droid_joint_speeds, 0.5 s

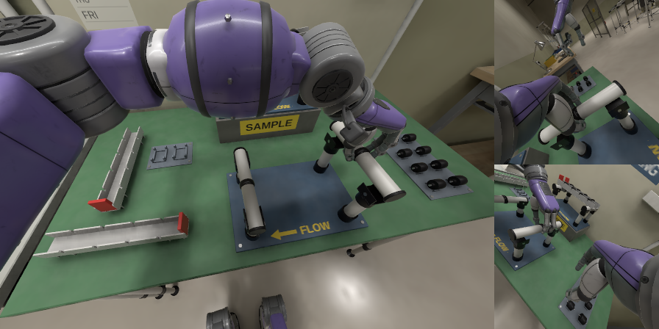R joints 94 136 -61 115 133 -62 -39, 250 -490 1097, 0 0 -100, 96 29 0, 28, tips 15 17 124, 15 76 126, 6 43 74, -10 40 66. L joints 123 -4 -90 95 84 -41 13, 343 -291 1026, 1 -21 -98, 2 98 -21, 27, tips 15 -25 124, 24 -66 125, 6 -68 125, -10 -42 56. Torso joints 408. Base. Head -11 52. Camera 168 -15 1280, 60 -12 -79, -20 -98 0

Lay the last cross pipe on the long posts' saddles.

[0.00, 0.00, 0.00, 0.00, 0.00, 0.00, 0.00, 0.72, 0.000, 0.000, 0.000, 0.000, 0.000, 0.000, 0.000, 0.000, 0.000, 0.000, 0.000, 0.000, -0.03, 0.00, -0.05, 0.03, -0.12, 0.04, 0.07, 0.87, 0.000, 0.000, 0.000, 0.000, 0.000, 0.000, 0.000, 0.000, 0.000, 0.000, 0.000, 0.000, 0.000, 0.000, 0.000, 0.000, 0.00, 0.00]
